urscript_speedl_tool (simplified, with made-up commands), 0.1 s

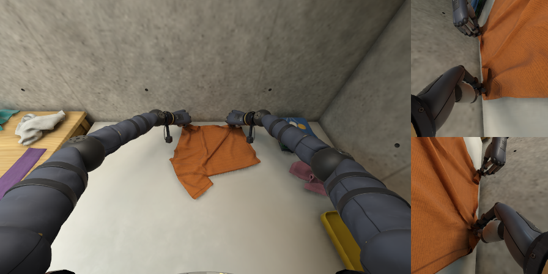R 144 610 620, 4 86 51, -94 -14 31, 0, tips 15 37 125, 22 52 126, 6 51 125, -13 47 122, -27 49 109. L -112 611 624, -4 86 51, -94 14 -31, 0, tips 11 -49 122, 22 -49 125, 7 -53 128, -13 -47 121, -28 -50 109. Base. Head 0 49. Camera 648, 0 75 66, 100 0 0

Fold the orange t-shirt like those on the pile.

right: speedl(in_tool([0.000, 0.000, 0.000, 0.00, 0.00, 0.00]), a=5)
right: rq_move(241)
right: set_thumb([-0.015, -0.204, 0.055])
right: set_index([0.009, 0.157, 0.026])
right: set_middle([-0.001, 0.096, 0.015])
right: set_ring([0.000, 0.091, -0.004])
right: set_little([0.003, 0.096, 0.001])
left: speedl(in_tool([0.000, 0.000, 0.000, 0.00, 0.00, 0.00]), a=5)
left: rq_move(247)
left: set_thumb([-0.013, 0.214, 0.059])
left: set_index([0.007, -0.156, 0.030])
left: set_middle([-0.001, -0.112, 0.015])
left: set_ring([-0.005, -0.085, 0.001])
left: set_little([0.004, -0.090, 0.001])
set_base([0.000, 0.000, 0.00])
set_head([0.00, 0.00])
